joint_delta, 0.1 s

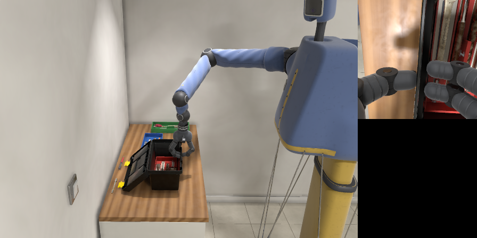R joints 84 37 -111 108 -68 -13 151, 666 -171 128, 1 0 -100, 99 15 1, 8, tips 0 -11 157, 15 20 160, -15 20 160. Torso joints 909. Base. Camera 475 1442 1061, 12 -91 -39, -99 -14 1

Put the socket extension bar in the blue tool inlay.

R496512500532495487516492t500512492i500488494m500488494 B500500500
